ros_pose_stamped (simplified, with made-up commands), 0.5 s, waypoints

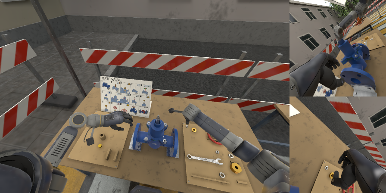R 577 -201 855, -4 -20 -98, 98 -18 0, 15, tips 18 26 107, 17 68 108, 7 44 74, -10 40 66, -21 39 60. L 411 167 943, 22 -40 -89, -44 78 -45, 40, tips 15 -19 124, 21 -74 125, 4 -74 125, -12 -75 122, -28 -77 109. Base. Camera 114 14 1490, 70 12 -70, 17 -99 0
right_pose: {position: {x: 0.5772, y: -0.2014, z: 0.8552}, orientation: {x: 0.764, y: 0.637, z: -0.081, w: 0.066}}
right_gripper: {position: 0.0147}
right_thumb: {thumb_x: 0.0177, thumb_y: 0.0262, thumb_z: 0.1066}
right_index: {index_x: 0.0174, index_y: 0.0679, index_z: 0.1080}
right_middle: {middle_x: 0.0066, middle_y: 0.0438, middle_z: 0.0744}
right_ring: {ring_x: -0.0098, ring_y: 0.0399, ring_z: 0.0661}
right_little: {little_x: -0.0214, little_y: 0.0388, little_z: 0.0600}
left_pose: {position: {x: 0.4109, y: 0.1670, z: 0.9431}, orientation: {x: -0.245, y: 0.941, z: -0.226, w: 0.059}}
left_gripper: {position: 0.0399}
left_thumb: {thumb_x: 0.0152, thumb_y: -0.0193, thumb_z: 0.1244}
left_index: {index_x: 0.0210, index_y: -0.0744, index_z: 0.1254}
left_middle: {middle_x: 0.0041, middle_y: -0.0741, middle_z: 0.1249}
left_ring: {ring_x: -0.0124, ring_y: -0.0749, ring_z: 0.1220}
left_little: {little_x: -0.0279, little_y: -0.0770, little_z: 0.1090}
base: {forward: 0.0000, left: 0.0000, turn_left: 0.000}

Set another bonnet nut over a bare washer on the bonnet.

right_pose: {position: {x: 0.6005, y: -0.2365, z: 0.7571}, orientation: {x: 0.826, y: 0.545, z: -0.122, w: 0.081}}
right_gripper: {position: 0.0145}
right_thumb: {thumb_x: 0.0176, thumb_y: 0.0259, thumb_z: 0.1065}
right_index: {index_x: 0.0176, index_y: 0.0685, index_z: 0.1072}
right_middle: {middle_x: 0.0066, middle_y: 0.0438, middle_z: 0.0745}
right_ring: {ring_x: -0.0099, ring_y: 0.0406, ring_z: 0.0653}
right_little: {little_x: -0.0211, little_y: 0.0388, little_z: 0.0601}
left_pose: {position: {x: 0.4106, y: 0.1670, z: 0.9430}, orientation: {x: -0.245, y: 0.941, z: -0.226, w: 0.059}}
left_gripper: {position: 0.0400}
left_thumb: {thumb_x: 0.0154, thumb_y: -0.0196, thumb_z: 0.1238}
left_index: {index_x: 0.0210, index_y: -0.0743, index_z: 0.1252}
left_middle: {middle_x: 0.0041, middle_y: -0.0739, middle_z: 0.1247}
left_ring: {ring_x: -0.0124, ring_y: -0.0748, ring_z: 0.1220}
left_little: {little_x: -0.0279, little_y: -0.0768, little_z: 0.1090}
base: {forward: -0.0001, left: -0.0001, turn_left: 0.000}
